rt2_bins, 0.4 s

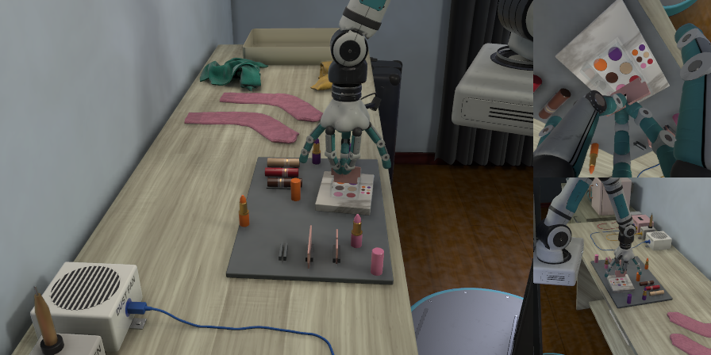R 365 255 872, -2 9 -100, -27 96 10, 1, tips 0 -5 145, 90 -29 145, 5 8 147, -6 8 147, -90 -29 145. Camera 0 1263 1435, 42 -77 -48, -89 -46 -3

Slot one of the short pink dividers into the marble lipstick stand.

0 128 128 121 128 128 128 255 128 128 128 128 128 128 127 127 127 128 129 129 128 128 128
